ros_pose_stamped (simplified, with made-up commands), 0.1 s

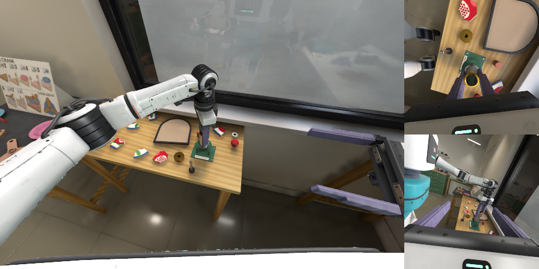R 299 -263 1065, 34 94 -7, 93 -33 19, 128. L 511 -18 887, 0 0 -100, 97 22 0, 36. Base. Camera 148 -2 1326, 66 -2 -75, -2 -100 0
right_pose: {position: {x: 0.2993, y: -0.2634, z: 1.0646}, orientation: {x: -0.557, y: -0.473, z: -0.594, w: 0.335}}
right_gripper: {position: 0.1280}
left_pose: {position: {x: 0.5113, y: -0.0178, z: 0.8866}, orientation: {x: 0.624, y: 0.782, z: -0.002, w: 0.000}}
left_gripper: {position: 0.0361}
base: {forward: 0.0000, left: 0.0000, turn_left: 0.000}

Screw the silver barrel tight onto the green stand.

right_pose: {position: {x: 0.2992, y: -0.2635, z: 1.0646}, orientation: {x: -0.557, y: -0.473, z: -0.594, w: 0.335}}
left_pose: {position: {x: 0.5110, y: -0.0179, z: 0.8866}, orientation: {x: 0.627, y: 0.779, z: -0.002, w: 0.000}}
left_gripper: {position: 0.0000}
base: {forward: -0.0002, left: 0.0000, turn_left: 0.000}
